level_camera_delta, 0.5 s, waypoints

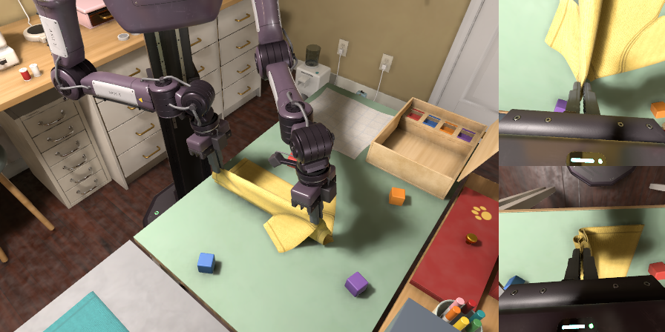R -89 683 659, 15 98 -12, 60 0 80, 4. L 147 665 482, 16 98 -12, 60 0 80, 5. Base. Camera 759, -1 72 70, 100 1 0

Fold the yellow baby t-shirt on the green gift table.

R518476519498497498502 L521469526499497498502 B500500500
